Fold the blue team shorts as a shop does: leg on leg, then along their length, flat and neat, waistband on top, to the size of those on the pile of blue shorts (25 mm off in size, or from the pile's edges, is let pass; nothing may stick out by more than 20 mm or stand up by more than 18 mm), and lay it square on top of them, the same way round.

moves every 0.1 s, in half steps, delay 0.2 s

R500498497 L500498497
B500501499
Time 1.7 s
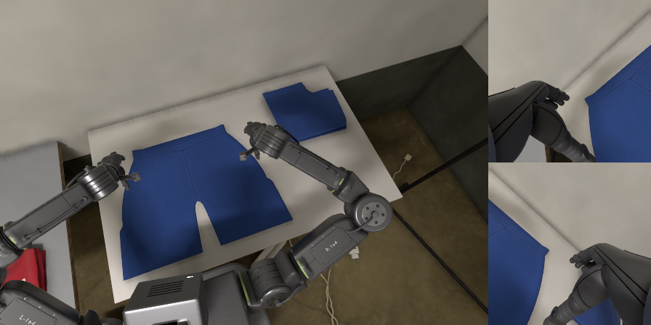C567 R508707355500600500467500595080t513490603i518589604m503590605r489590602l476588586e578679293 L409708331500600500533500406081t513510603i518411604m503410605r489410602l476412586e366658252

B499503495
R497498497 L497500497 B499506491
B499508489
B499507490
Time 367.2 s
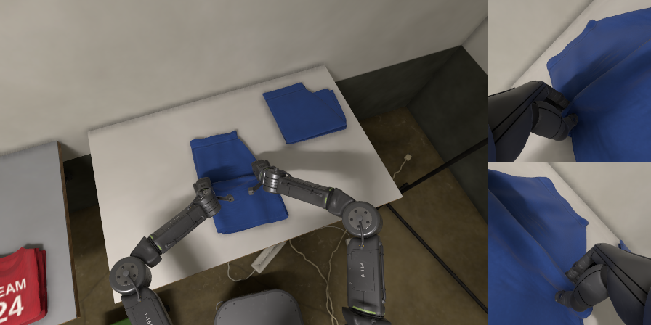C567 R515767351500600502465498594004t513523604i518541605m503540605r489539603l477540592e581695290 L468767335499600502531502405000t517457599i517444606m502449605r489454602l477453592e424713256

R500506500i497474485m500487493
Rt506544473i496474484 L501506499
Rm502486492
Ri496474483m501486492 L501508499
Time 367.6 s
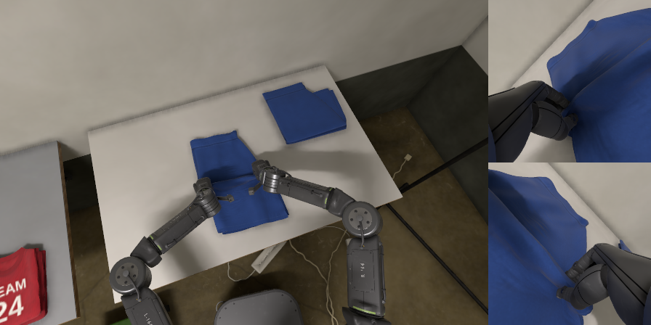C567 R515767351500600502465498594002t513526604i518541605m504540605r489540603l477540592e581695290 L468767335499600502531503405000t517457599i518444606m505449606r489455603l477454592e424713256

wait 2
Ri495473484
hold
Rt506544472
Rt506545472m502485492
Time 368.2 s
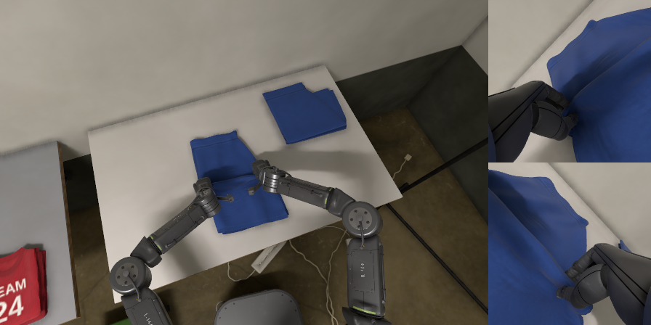C567 R515767351500600502465498594002t514526604i518542605m503540605r489540603l477540592e581695290 L468767335499600502531503405000t517457599i518444606m505449606r490455603l477454592e424713256

hold
hold
hold
R501506499 L501506499
hold
L501508499
hold
hold
hold
L501506499
hold
L501508499
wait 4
R501504501 L501504499
R501500501 L501502499
R500494500 L501496499
R501488499501502501500 L501488499
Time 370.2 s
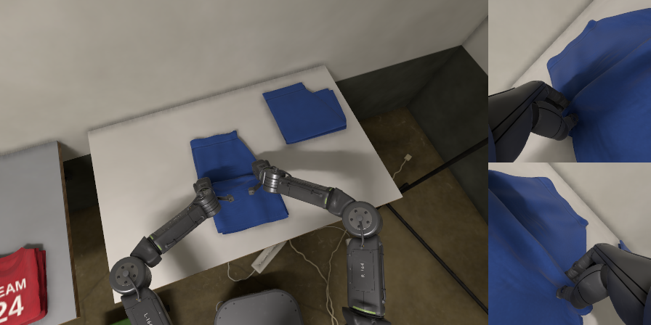C567 R515767352500600502465498594002t514526604i518541605m503539606r489540603l477540592e581695290 L468767335499600502531502405000t517457599i518444606m505449606r490455603l477454592e424713256

R501478499 L501478499m499514493
R501470499 L502470496
R501462499 L502464496
R500460500501500501500 L500462497
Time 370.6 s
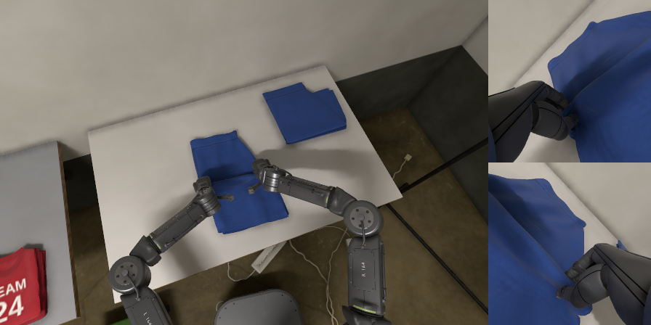C567 R515764352500600502466498594002t514526604i518541605m503540606r489540603l477540592e582693290 L468764335499600502531502405000t517458599i518444607m504450605r490456602l477454592e424712256

R500460500 L500460497
R499460499 L500460497e500468503
R500460500e499488499 L501458499503500500500e501458501
R501460499503500500500e499480496 L502460496e501460501
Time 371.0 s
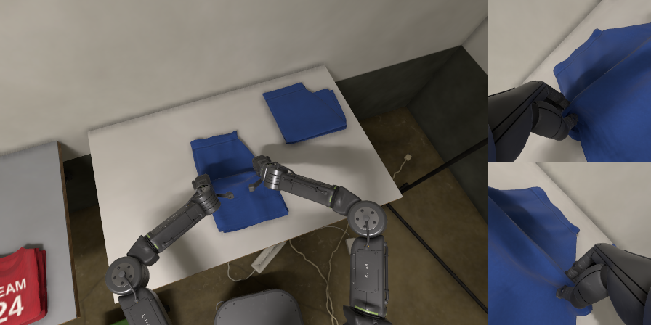C567 R515758352499600503466497594002t514526604i518541605m503540606r489540603l477540592e583691289 L468758335499600502531502405000t517458599i517444607m503450605r490456602l477454592e423710255

R501460499 L502460496e503460500
R501458499 L500460497e507458502
R501460499 L500460497e506462500
R500460500501500501500 L500460497e506468500
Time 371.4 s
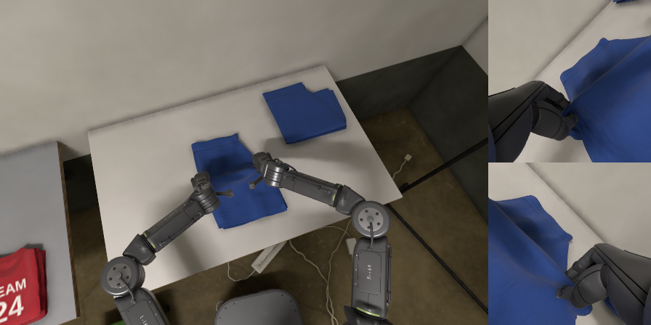C567 R515751352499600504466496594002t514526604i518542605m503540606r489540603l477540592e584687288 L468751335499600503531503405000t517458599i517444607m503450605r490456602l477454592e423702255

R500460500 L502460496501498501500e508462500
R501460499 L500460497e507466499
R501460499 L500462497e506470497
R500464497 L500464497e506474497
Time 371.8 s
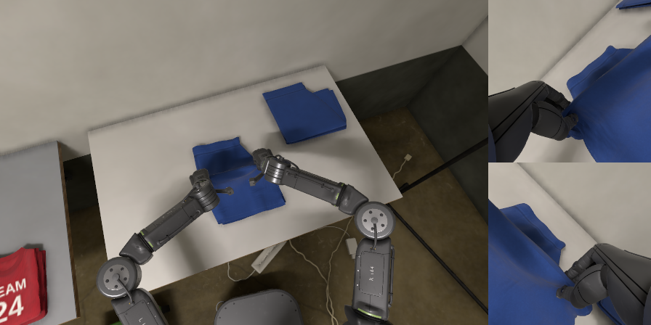C567 R515744353498600504466496594002t514526604i518542605m503540606r489540603l477540592e585684287 L468744335499600503531503405000t517458599i517444607m503450605r490456602l477454592e424695255

R499470499501500501500 L500470497e506474497
R499476499 L500476497e506476497
R501482499 L500482497
R501488499 L500488497
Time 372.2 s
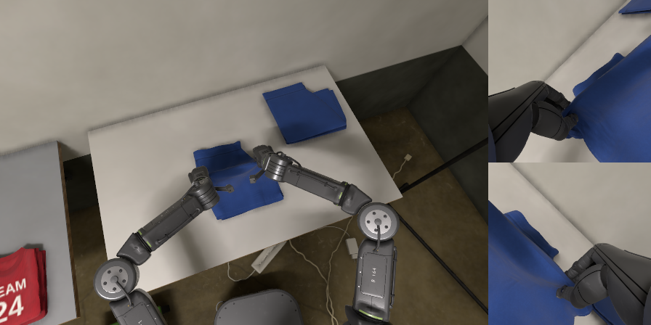C567 R515738353498600505466495594002t514526604i518542605m503540606r489540603l477540592e585681286 L468738335499600503532504405000t517458599i517444607m503450605r490456602l477454592e425688254

hold
hold
R500498497
hold
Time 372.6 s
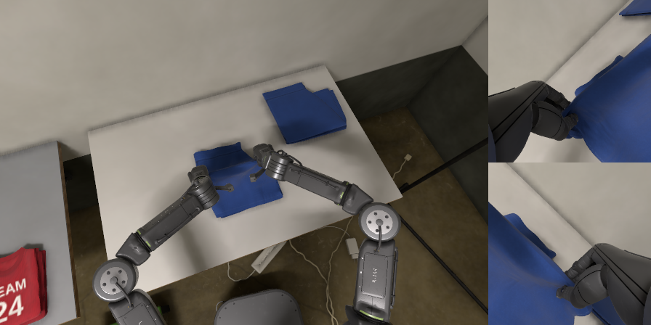C567 R515737353498600505466495594002t514526604i518542605m503540606r489540603l477540592e585680286 L468737335499600503532504405000t517458599i517444607m503450605r490456602l477454592e425687254

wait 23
R500496497 L500496497503500500500
R500494497 L500494497
R500490497 L500490497
R502488496503500500500 L500488497501500501500
R503484497 L500484497503500500500
R503480497504500502500 L502480496504500502500
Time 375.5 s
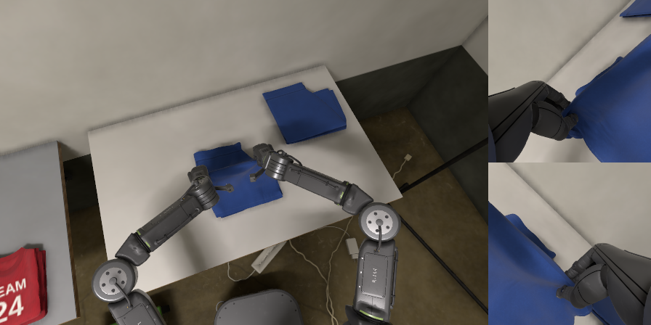C567 R515736353498600505466495594002t514526604i518542605m503540606r489540603l477540592e585680286 L468736335499600505532505405000t517458599i517444607m503450605r490456602l477454592e425687253

R500476497504500502500 L502476496504500502500
R500472497504502502500 L502474496506500503500
R500468497504502502500 L500470497506500503500e504482496
R501464499507500502500 L500466497507500502500e506474495
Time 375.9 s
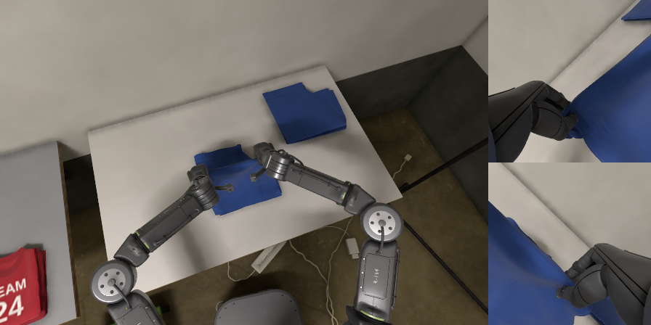C567 R515733353497600507466492594002t514526604i518542605m503540606r489540603l477540592e586679285 L468733335498600506532507405000t517458599i517444607m503450605r490456602l477454592e424686253

R501462499507500502500 L501460499507500502500e509466492
R501458499508500503500 L503458497508500503500e506470492
R500454500508500503500 L502456496508500503500e505476493
R500452500511500503500 L500454497511500503500e502482493
